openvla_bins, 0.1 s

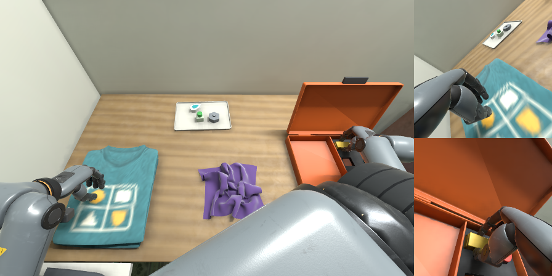R 559 23 744, 0 44 90, 29 -86 43, 13, tips 17 23 123, 25 62 125, 6 45 64, -13 42 57. L -328 154 540, 0 60 80, -13 79 -60, 14, tips 17 -31 124, 25 -62 125, 6 -62 125, -14 -63 121. Base. Camera 655, 0 -58 -81

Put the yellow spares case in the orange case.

128 128 128 128 128 128 0 128 123 129 129 133 131 128 128 128 128 128 128 128 128 128 128 128 128 38 128 128 128 128 128 128 128 128 128 128 128 128 128 128 128
